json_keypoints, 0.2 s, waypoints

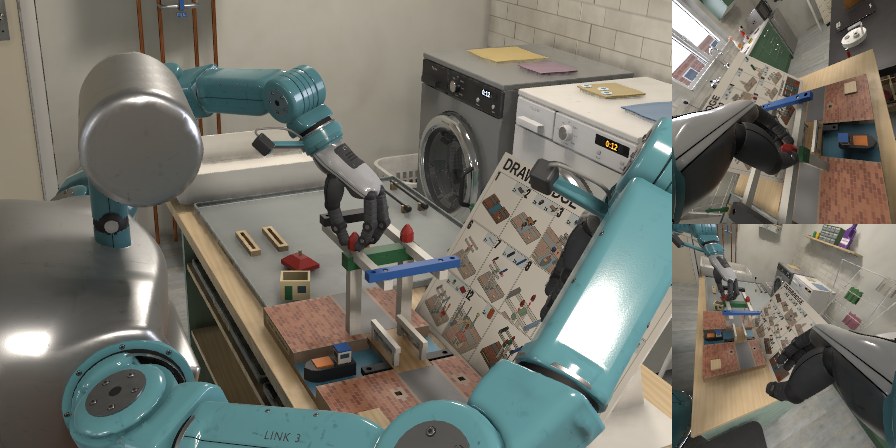R 507 -275 292, -27 27 -93, 71 71 0, 32, tips 15 23 124, 21 70 125, 4 70 125. L 471 141 186, 0 1 -100, -65 76 0, 10, tips 15 -34 124, 21 -59 125, 4 -59 125. Base. Camera 45 -857 673, 34 85 -39, 93 -37 1
{"right": {"points": [539.2, -307.2, 403.6, 489.0, -293.4, 292.4, 525.7, -256.7, 292.5], "thumb": [15.3, 23.3, 124.4], "index": [20.9, 70.5, 125.2], "middle": [4.3, 70.0, 125.3]}, "left": {"points": [470.4, 140.6, 306.4, 460.8, 152.8, 186.5, 480.6, 129.8, 186.4], "thumb": [15.5, -33.6, 123.8], "index": [21.4, -58.9, 125.0], "middle": [3.6, -59.1, 125.3]}, "base": [0.0, 0.0, 0.000]}

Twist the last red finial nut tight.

{"right": {"points": [539.2, -307.7, 403.2, 489.1, -293.8, 292.0, 525.7, -257.1, 292.1], "thumb": [15.4, 23.8, 124.4], "index": [20.9, 69.8, 125.1], "middle": [4.4, 69.9, 125.3]}, "left": {"points": [470.9, 141.1, 305.9, 469.0, 151.3, 185.9, 474.0, 131.9, 185.9], "thumb": [16.4, -47.5, 119.0], "index": [20.7, -49.4, 122.1], "middle": [4.1, -54.5, 123.6]}, "base": [-0.1, 0.0, 0.000]}
